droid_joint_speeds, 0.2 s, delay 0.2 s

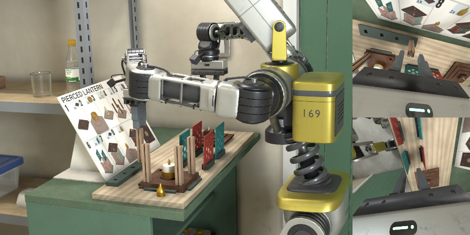R joints 126 53 -102 126 -62 92 -22, 319 -185 1074, 0 0 -100, 100 5 0, 29. L joints 97 2 -87 63 94 -96 64, 502 -28 1009, 0 0 -100, 4 -100 0, 37. Torso joints 398. Base. Camera -365 1546 1440, 41 -88 -23, -91 -42 -4

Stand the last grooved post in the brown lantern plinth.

[0.00, 0.00, 0.00, 0.00, 0.00, 0.00, 0.00, 0.74, -0.22, 0.02, -0.09, 0.05, -0.16, 0.18, 0.02, 0.67, 0.000, 0.000, 0.000, 0.00]
